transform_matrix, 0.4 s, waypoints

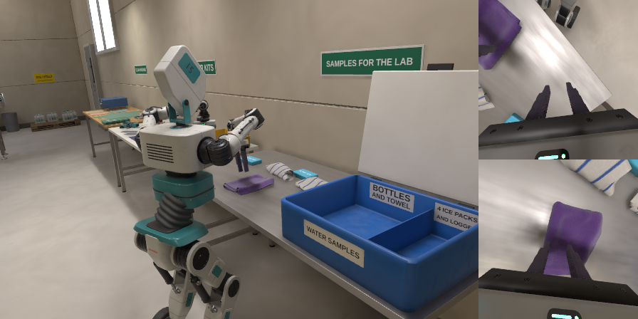R 492 -4 84, -4 -20 -98, -20 -96 20, 42. L 493 266 182, 0 0 -100, -57 82 0, 42. Base. Camera -962 -1156 687, 75 60 -28, 61 -79 -7
right matrix: 0.978 -0.203 -0.045 0.492 -0.208 -0.958 -0.198 -0.004 -0.002 0.203 -0.979 0.084; gripper: 0.042
left matrix: -0.822 -0.569 0.000 0.493 -0.569 0.822 0.001 0.266 -0.001 0.001 -1.000 0.182; gripper: 0.042
base: 0.000 0.000 0.000

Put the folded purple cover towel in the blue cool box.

right matrix: 0.957 -0.285 -0.055 0.494 -0.291 -0.939 -0.185 0.005 0.001 0.193 -0.981 0.033; gripper: 0.063
left matrix: -0.824 -0.567 0.001 0.493 -0.567 0.824 0.002 0.266 -0.002 0.001 -1.000 0.182
